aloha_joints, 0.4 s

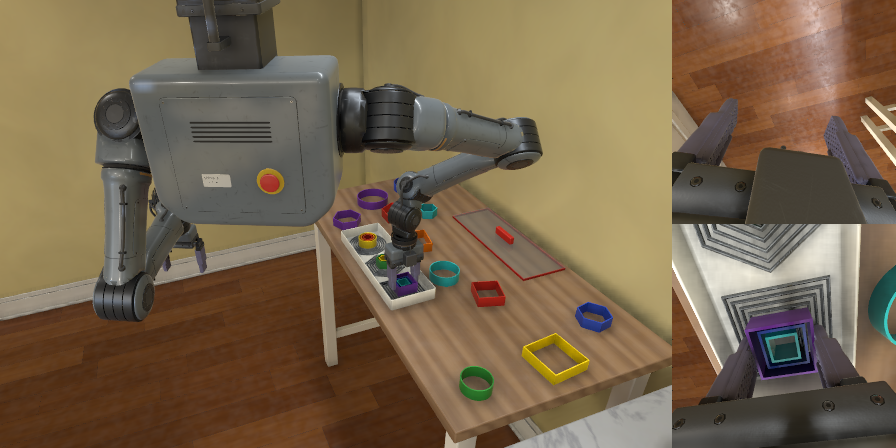R joints 60 56 -108 111 -53 -30 -70, 303 -280 897, 0 0 -100, 46 -89 0, 57. L joints -33 2 6 132 27 -100 -30, 231 317 971, 0 0 -100, 0 -100 0, 94. Torso joints 609. Base. Camera -834 -284 1753, 85 14 -51, 13 -99 -5
[-0.579, 0.031, 0.101, 2.308, 0.465, -1.752, -0.526, 1.00, 1.049, 0.980, -1.886, 1.933, -0.932, -0.518, -1.216, 0.61, 0.609, 0.000, 0.000, 0.000]

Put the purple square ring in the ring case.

[-0.579, 0.031, 0.101, 2.308, 0.465, -1.752, -0.527, 1.00, 1.033, 0.972, -1.890, 1.913, -0.908, -0.521, -1.234, 0.77, 0.609, 0.000, 0.000, 0.000]
